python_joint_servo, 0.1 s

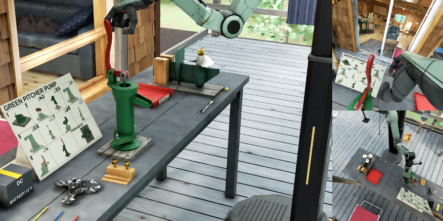R joints -45 34 95 -18 -87 51, 610 482 1234, 10 37 -93, 99 -8 7, 21, tips 22 29 129, 23 84 131, 8 52 90, -13 48 80. Torso joints 843. Base. Camera -402 2272 1761, 38 -84 -38, -91 -41 1
arm.servo_j([-0.792, 0.594, 1.665, -0.315, -1.511, 0.882])
arm.gripper.move(0.021)
arm.move_thumb(0.022, 0.029, 0.129)
arm.move_index(0.023, 0.084, 0.131)
arm.move_middle(0.008, 0.052, 0.090)
arm.move_ring(-0.013, 0.048, 0.080)
torso.move(0.843)
base.move(0.000, 0.000, 0.000)

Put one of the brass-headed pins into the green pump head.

arm.gripper.move(0.044)
arm.move_thumb(0.023, 0.008, 0.147)
arm.move_index(0.019, 0.108, 0.148)
